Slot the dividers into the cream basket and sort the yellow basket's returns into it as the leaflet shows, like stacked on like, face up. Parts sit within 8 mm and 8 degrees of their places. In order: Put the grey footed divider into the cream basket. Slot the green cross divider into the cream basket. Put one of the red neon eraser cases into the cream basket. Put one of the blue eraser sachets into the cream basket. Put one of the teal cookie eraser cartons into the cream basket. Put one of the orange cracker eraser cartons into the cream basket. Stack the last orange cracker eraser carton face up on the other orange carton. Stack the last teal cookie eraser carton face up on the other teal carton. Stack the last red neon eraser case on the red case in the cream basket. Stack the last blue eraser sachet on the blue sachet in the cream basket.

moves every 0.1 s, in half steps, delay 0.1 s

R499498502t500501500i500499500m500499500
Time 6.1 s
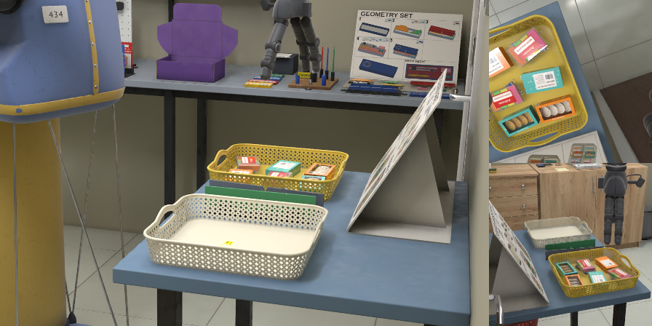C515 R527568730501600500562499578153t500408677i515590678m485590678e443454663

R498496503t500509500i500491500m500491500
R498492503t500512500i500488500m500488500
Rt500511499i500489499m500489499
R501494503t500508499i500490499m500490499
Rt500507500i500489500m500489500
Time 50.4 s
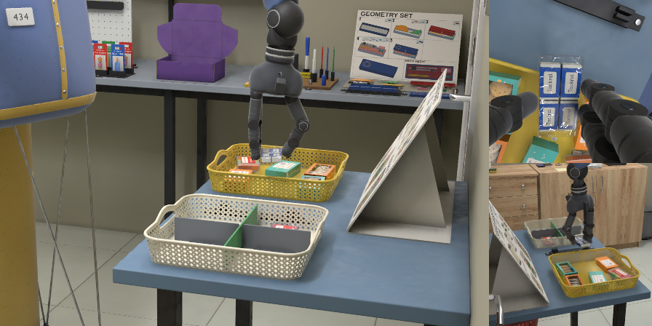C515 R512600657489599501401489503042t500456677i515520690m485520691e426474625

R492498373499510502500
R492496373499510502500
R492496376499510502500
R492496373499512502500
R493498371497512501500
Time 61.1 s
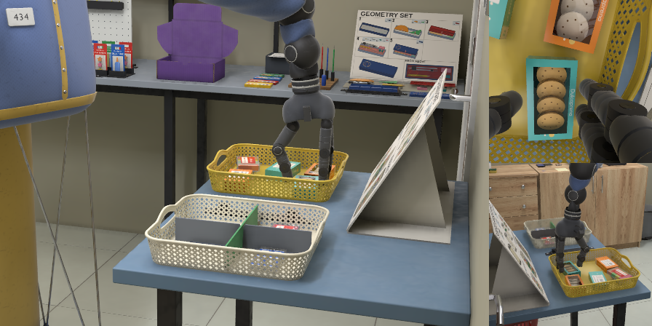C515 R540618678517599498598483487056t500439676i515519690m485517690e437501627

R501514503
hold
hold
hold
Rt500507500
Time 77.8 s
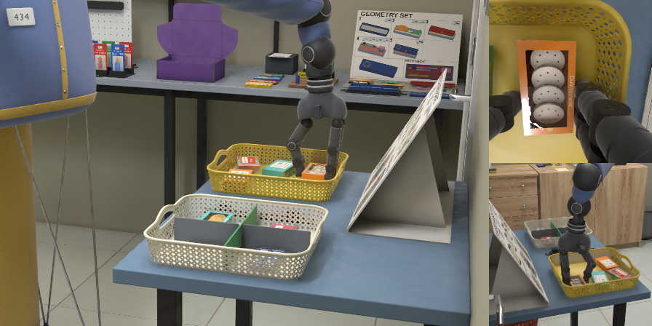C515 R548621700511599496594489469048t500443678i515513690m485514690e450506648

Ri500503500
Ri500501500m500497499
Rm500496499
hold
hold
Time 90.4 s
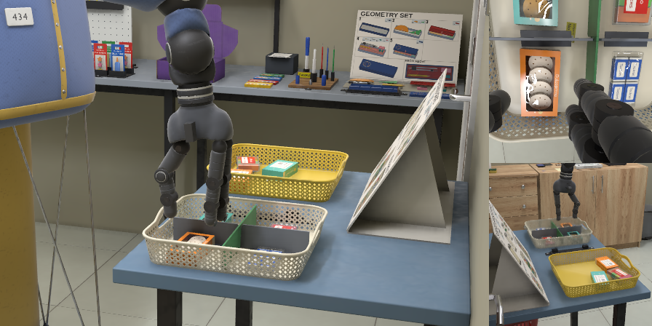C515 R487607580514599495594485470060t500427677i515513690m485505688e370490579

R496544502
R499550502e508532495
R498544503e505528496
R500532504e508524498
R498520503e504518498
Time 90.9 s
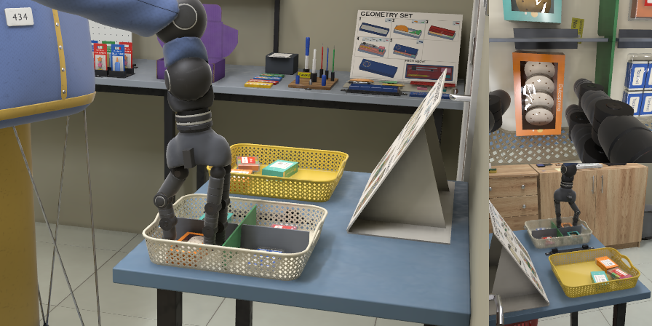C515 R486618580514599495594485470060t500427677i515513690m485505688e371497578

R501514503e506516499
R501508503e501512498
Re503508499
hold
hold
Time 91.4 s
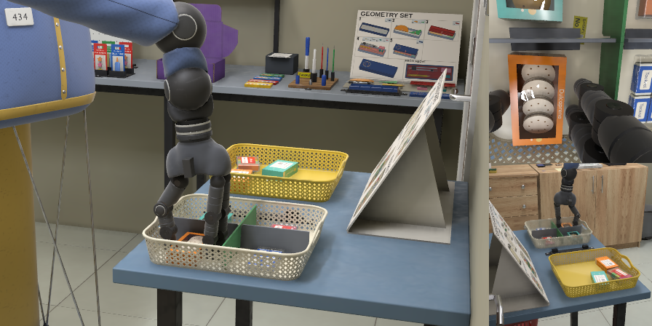C515 R487620580515599495594484470060t500427677i515513690m485505688e372498578

Rt500511501
hold
Rt500511501
Rt500512501
Rt500512500
Rt500512500
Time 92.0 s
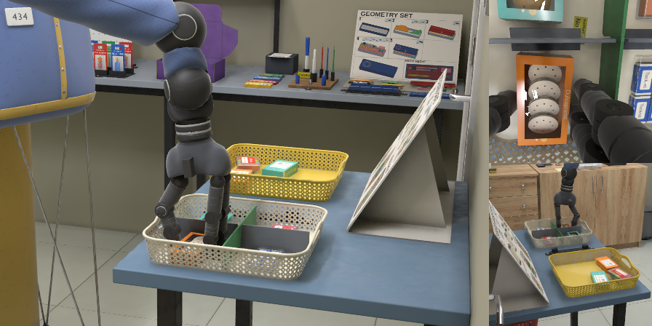C515 R487620580515599495594484470049t500440678i515513690m485509689e372498578

Rt500512500
Rt500511500
Rm500498500
hold
hold
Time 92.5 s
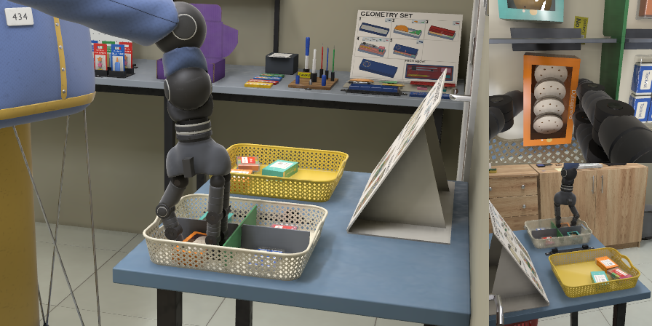C515 R487620580515599495594484470047t500444678i515514690m485513690e372498578

R498484503
R498468503
R501444503i500496499m500494499
R501428503501498498500e492468505
R495424504499494494500
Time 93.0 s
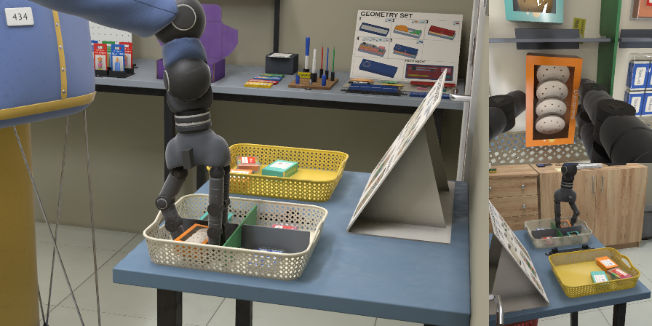C515 R487613580515599495594484470048t500445678i515516690m485515690e370493579

R491440506497490493500
R491476506499490494500
R495508504499494497500
R499516502
R501506503
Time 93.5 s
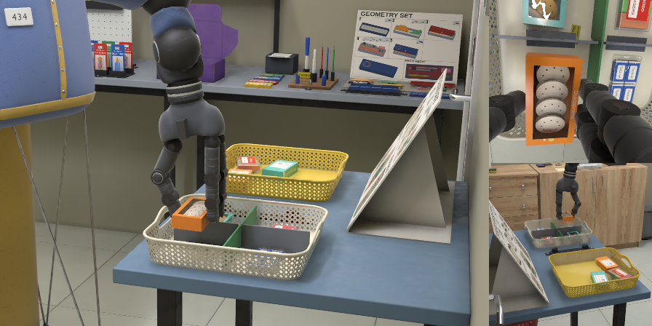C515 R485605580520598495595480476047t500445678i515515690m485514690e364491577

hold
hold
hold
hold
R499518502496498500500
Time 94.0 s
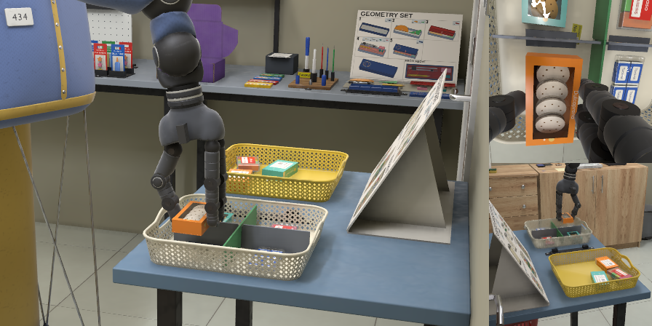C515 R485606580520598495595480476047t500445678i515515690m485514690e364491577

R498540503494496498500e508520498
R497554505
R500550504
R500540504
R500526504
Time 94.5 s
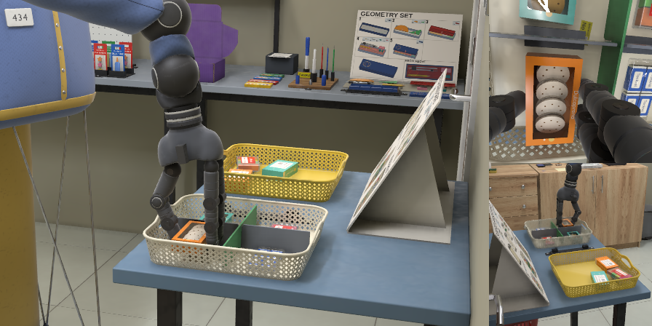C515 R485617581520598493595479478047t500445678i515515690m485514690e366497577

R499510502
hold
hold
hold
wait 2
Rt500504500i500498500m500497499
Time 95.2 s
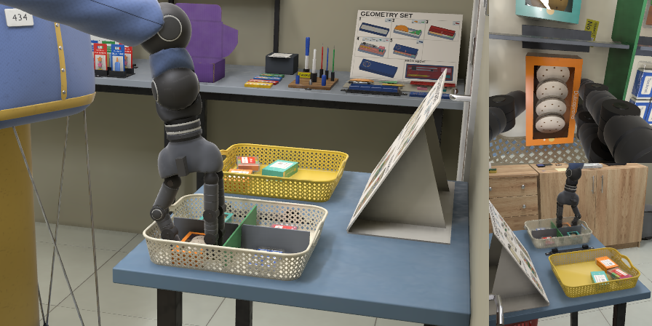C515 R485620580520598493595479478047t500445678i515515690m485514690e366498576

hold
hold
Rt500497500i500497499
Rt500497500
Rt500497500
Rm500502500
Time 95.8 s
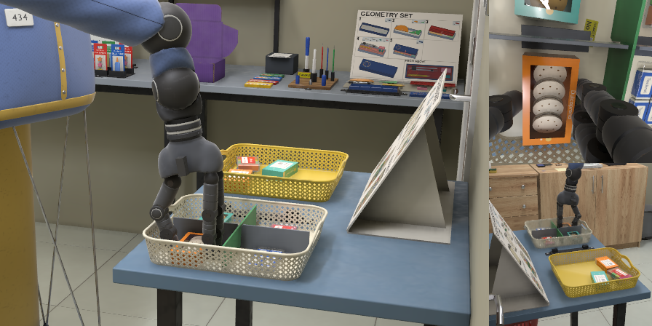C515 R485620580520598493595479478049t500440678i515512689m485510689e366498576

Rt500501500
hold
hold
Rm500502501
Rt500501500
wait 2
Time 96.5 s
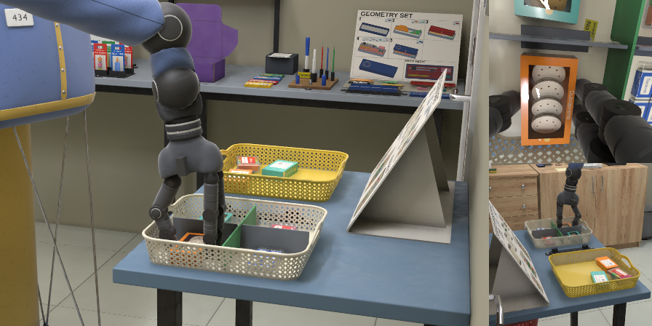C515 R485620580520598493595479478050t500440678i515513689m485511689e366498576

hold
Rm500499500
hold
hold
hold
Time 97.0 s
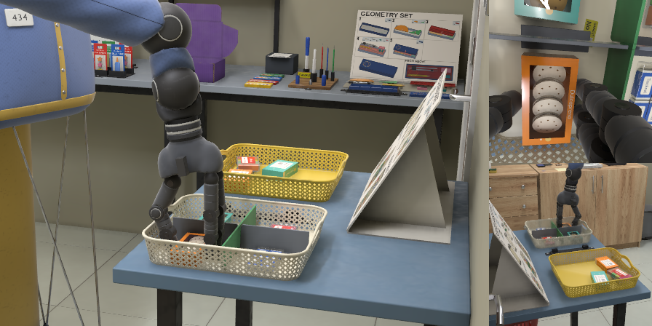C515 R485620580520598493595479478050t500440678i515513689m485512690e366498576

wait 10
R500496504
hold
R501496503
hold
hold
hold
Rt500494499m500501500
Rm500501500
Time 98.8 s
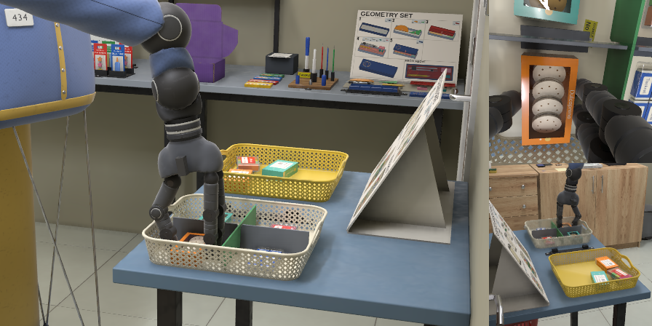C515 R485620580520598493595478478051t500439677i515513689m485512690e366498576

Rt500494499m500501500
Rt500497500m500502500
hold
hold
hold
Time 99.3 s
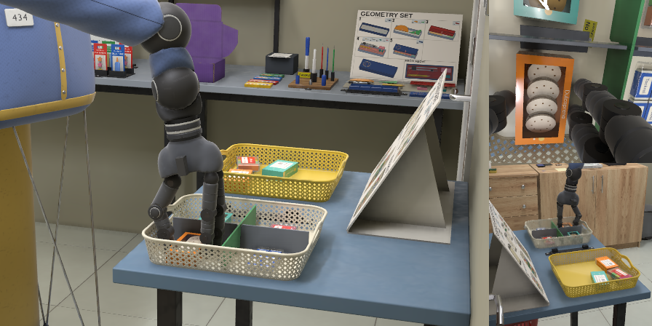C515 R485620580520598493595478478054t500433677i515513689m485505688e366498576

hold
Rt500500501
Rt500501501
hold
Rt500499500
R501494503t500493500
R501482503t500491500
R501462503t500491499e498478503
R499438502t500499499
R500422504t500503499
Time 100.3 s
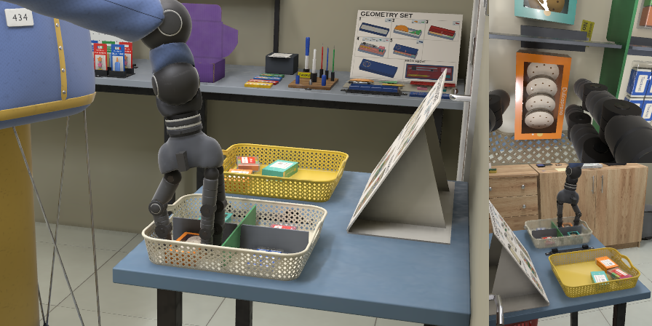C515 R485613580521598493595478478062t500424677i515513689m485505688e365493577

R500432504t500505500
R501448503t500503500
R499472502
R499488502499500502500
hold
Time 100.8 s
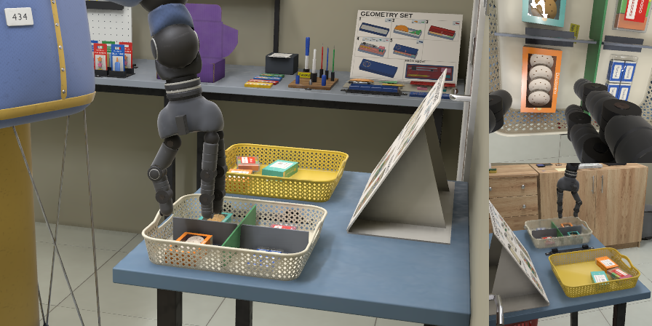C515 R485602581520598492595478478058t500429677i515513689m485505688e363489578

R501498503
Rt500515505i500499500
Rt500547509
Rt500576503
Rt500593484
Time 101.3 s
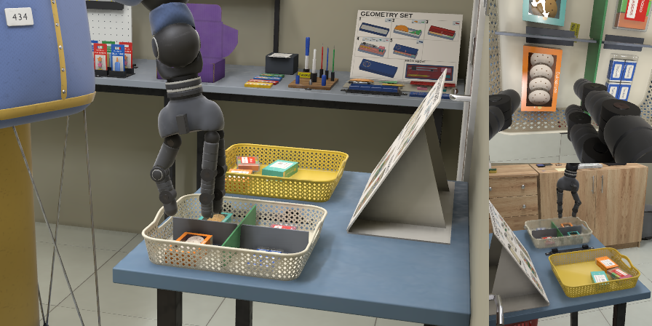C515 R485602580520598492595479479030t500456685i515512689m485505688e364489578

Rt500579471
Rt500547476i500501500
Rt500539476i500495499m500492498
Rt500533479m500491499
Rt500533478m500492499
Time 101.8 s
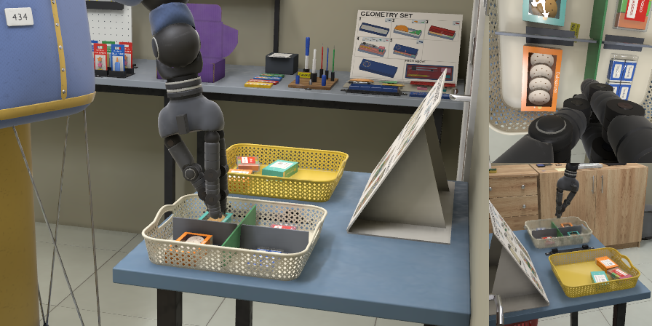C515 R485602580520598492595479479000t500513680i515521691m485519691e364489578

Rt500511493i500494499m500495499
Rt500494501i500493499m500494499
Rt500489503
Rt500489503
Rt500489503
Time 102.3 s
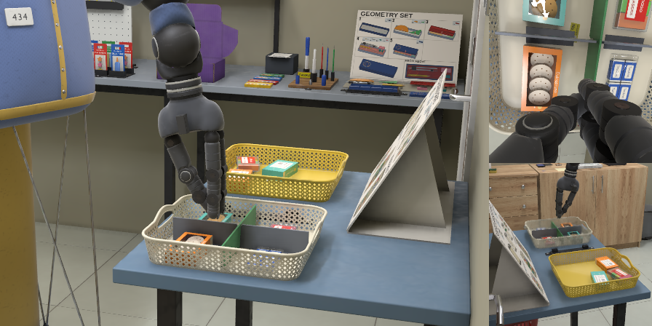C515 R485602580520598492595479479000t500506682i515516690m485514690e364489578

Rt500489503m500499500
Rt500489503
Rt500489502
Rt500489502
Rt500490501
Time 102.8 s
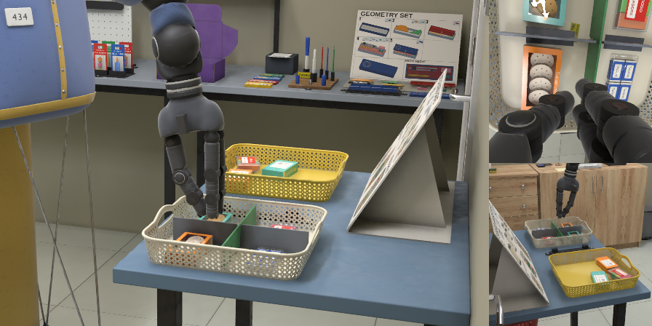C515 R485602580520598492595479479003t500489686i515514690m485513690e364489578

Rt500493499
Rt500493499
Rt500491499
R500496504500498500500t500489500
R501488517500486500500t500489500
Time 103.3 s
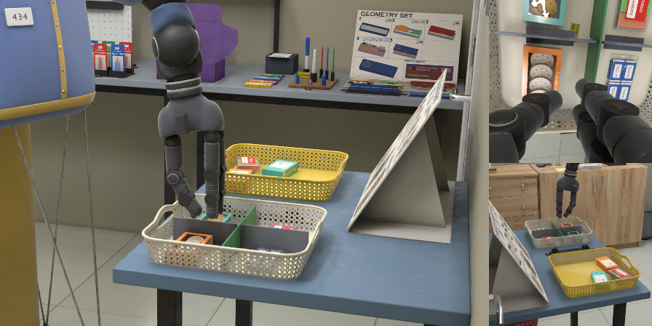C515 R485602581520598492595479479015t500476685i515514690m485513690e364489578

R502480537500470500500t500489499e504488505
R504480567501444503500t500489499e511480509
R507486593501418506500t500489499e520478513
R511492612501402506500t500490499e536478518
R509496618501396506500t500490498e549476524
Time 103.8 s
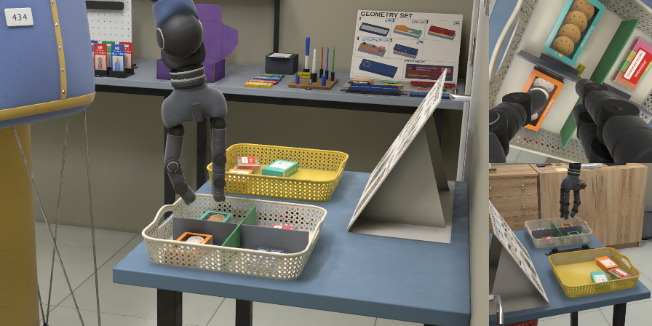C515 R486599599519598503592481534032t500460684i515514690m485513690e367482581

R509498622501392506500t500490498e560472532
R510496621500392504500t500490498e569468540
R512496625498392503500t500490497e579462551
R510498625498392503500t500490497
R511496624498392503500t500490497
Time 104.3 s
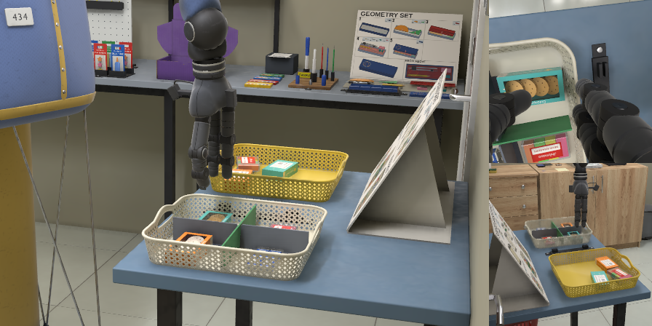C515 R489599631505599513524486596047t500445680i515514690m485513690e386472593

R509496622496392502500t500490497e591458576
R511496624497392501500t500493497e589452586
R510494628496392500500t500497498e587452594
R510498625496392500500t500502498e583458596
R508498624497394498500t500501499e576458599
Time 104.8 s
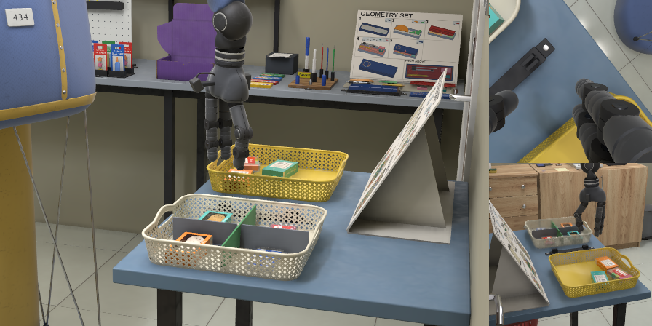C515 R491599663494600507433490574056t500436677i515514690m485513690e408460616

R507504619499398497500e570466598
R507512607499408497500e561474590
R504524574499434497500
R502528542499464497500
R499520516501486498500
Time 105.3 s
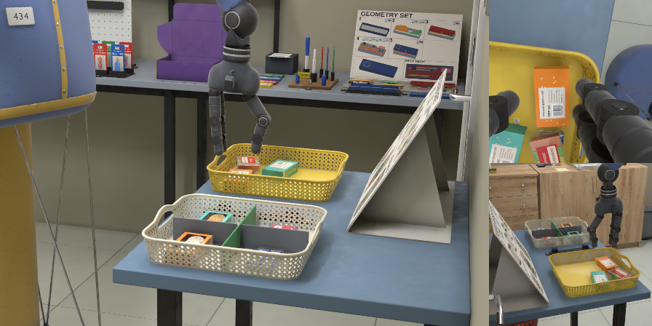C515 R492604685493600500401493514055t500436676i515514690m485513690e422454635

R500506504
hold
hold
R501506506500502507500
R502518508502502516500
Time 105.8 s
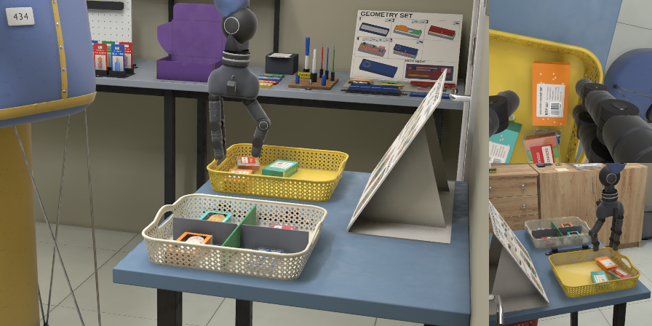C515 R492606686491600501401491513055t500436676i515514690m485513690e424455636

R503536509502502516500
R502548508501500510500
R500542504500500504500
R498528503
R498516503
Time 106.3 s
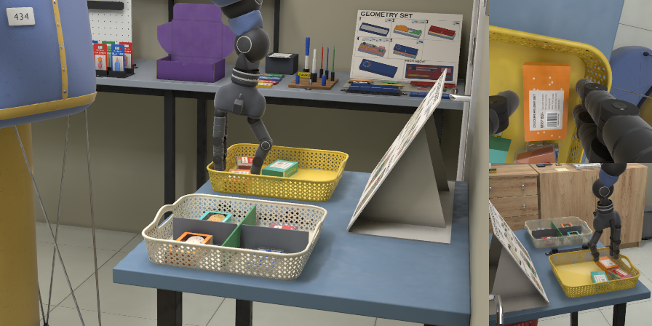C515 R492616687483599502402483514055t500436676i515514690m485513690e431464638

R501512503500500500500
R508506503
R512500503
R509498501
hold
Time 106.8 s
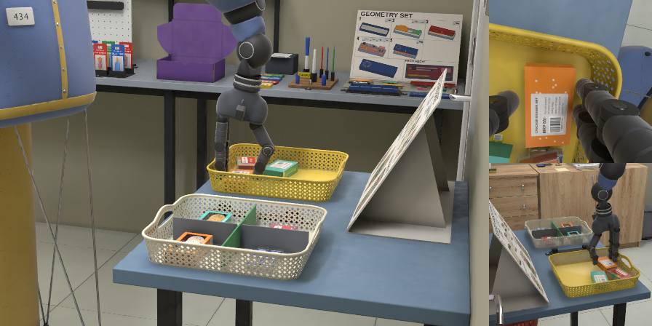C515 R494618687483598502402483513055t500436676i515514690m485513690e432466639

hold
hold
R499498502506500499500
R498498499511500498500
R498498496514500497500e478512460
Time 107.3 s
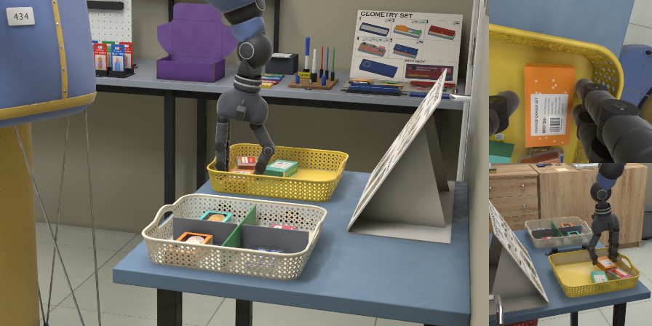C515 R494618686484598506402483513055t500436676i515514690m485513690e430467636

R498498496516502498500
R497498498517502496500
R497498498517500496500
R495498497516500498500
R495500497516502498500
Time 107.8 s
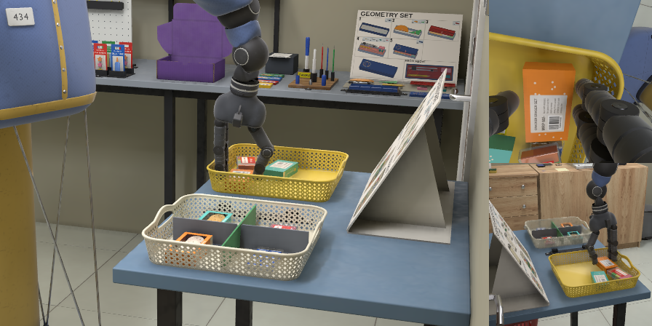C515 R493617685486597520402484511055t500436676i515514690m485513690e424470625

R497500498516502498500
R497504498514500497500
R497512501508500498500
R498518503
R501512503
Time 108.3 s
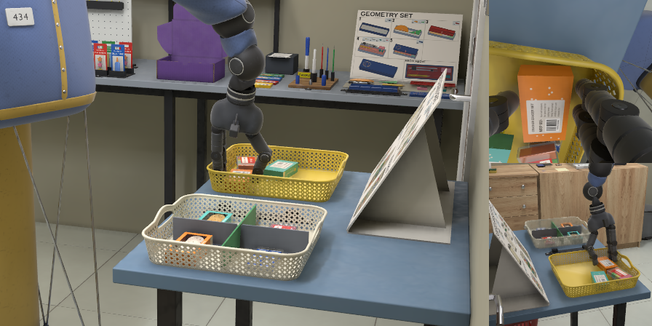C515 R493620685488595529402484510055t500436676i515514690m485513690e420476617

R501504503
hold
hold
Rt500511500
hold
Rt500511500
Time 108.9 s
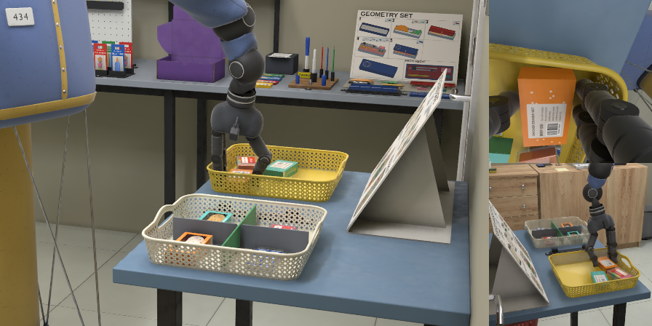C515 R493620685488595529402484510049t500443676i515515690m485514690e420476617

Rt500511500
Rt500512499
Rt500510499i500498499m500498499
Ri500495499m500496499
Rt500506500m500494499
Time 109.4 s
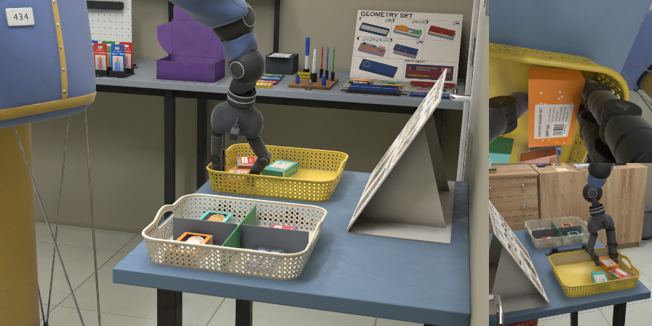C515 R493621685488595529402484510047t500448676i515518690m485517690e420476617

Ri500495499
hold
hold
R501480503501500498500
R501458503e488478500
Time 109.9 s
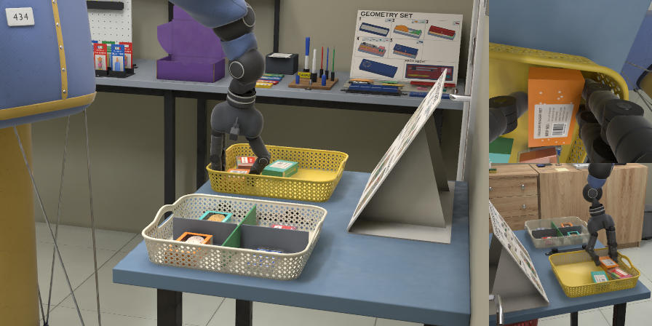C515 R493620685488595529402484510047t500447676i515517690m485516690e420476617

R499428502e479454503
R498406503e474444507
R501394503e470440507
R500398500499504502500e469448504
R499412480498526503500e454464480
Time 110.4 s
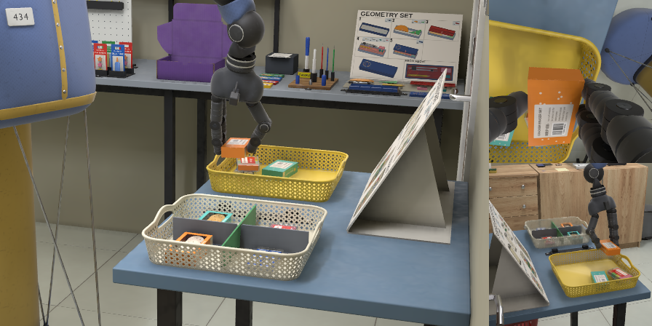C515 R493597684489595529402485511047t500447676i515517690m485516690e412461618

R494430458496552502500e435484453
R490460434493580503500e424510429
R487484420492598505500e423528424
R488498416493606507500e428536427
R489500414495606508500e435530442
